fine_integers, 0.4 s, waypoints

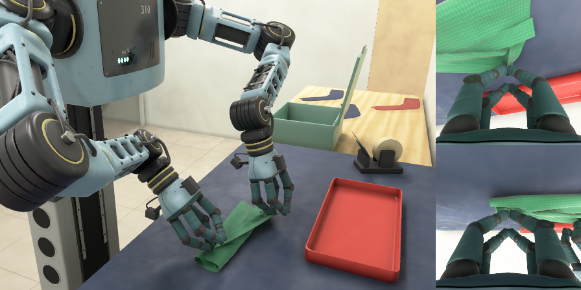R 349 -106 48, 71 1 -71, -1 100 0, 0, tips 19 -5 130, 19 9 130, -19 5 131, -19 -4 132. L 425 71 45, 33 0 -94, 26 96 9, 0, tips 18 4 131, 19 -9 131, -19 -4 132, -19 5 131. Base. Camera 623 -688 485, -39 85 -35, 91 42 1
34949,-10638,4817,-174,23584,39,0,1891,-532,12978,1857,908,12990,-1857,455,13134,-1857,-435,13156,42529,7133,4528,3893,27786,673,0,1811,430,13071,1857,-898,13058,-1857,-373,13185,-1857,516,13143,0,0,0

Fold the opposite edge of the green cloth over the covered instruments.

34975,-10657,4791,-170,23588,34,0,1889,2407,10820,1857,-3225,9431,-1857,-3798,9000,-1857,3842,9010,39040,8756,5788,1142,25239,507,0,1832,-2690,10720,1857,3503,9286,-1857,3955,8934,-1857,-3787,9010,-12,9,-1
